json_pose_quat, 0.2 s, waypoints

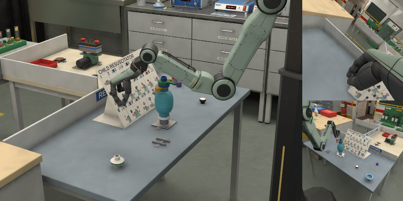R 533 397 171, 1 1 -100, 90 44 1, 0, tips 19 47 149, 31 62 150, 8 67 150, -13 50 69. Base. Camera -982 1617 994, 68 -62 -39, -68 -73 -2
{"arm": {"position": [0.533, 0.397, 0.171], "rotation": [0.001, -0.529, -0.849, -0.008], "gripper": 0.000, "thumb": [0.019, 0.047, 0.149], "index": [0.031, 0.062, 0.150], "middle": [0.008, 0.067, 0.150], "ring": [-0.013, 0.050, 0.069]}, "base": [0.000, 0.000, 0.000]}

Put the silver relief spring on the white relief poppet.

{"arm": {"position": [0.504, 0.319, 0.223], "rotation": [0.002, -0.529, -0.849, -0.001], "thumb": [0.019, 0.052, 0.147], "index": [0.030, 0.060, 0.149], "middle": [0.008, 0.064, 0.148]}}
